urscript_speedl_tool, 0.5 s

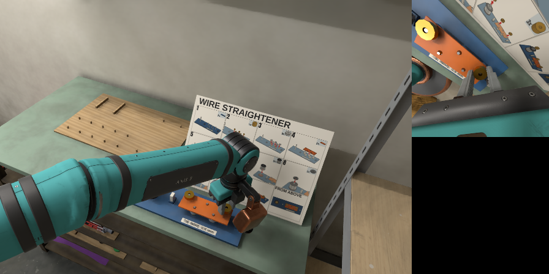R 107 700 479, 0 100 0, 84 0 55, 28. Camera 763, 4 67 74, 100 -7 0

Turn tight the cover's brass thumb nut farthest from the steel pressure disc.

speedl(in_tool([0.001, 0.000, 0.000, -0.01, 0.00, 1.85]), a=5)
rq_move(208)
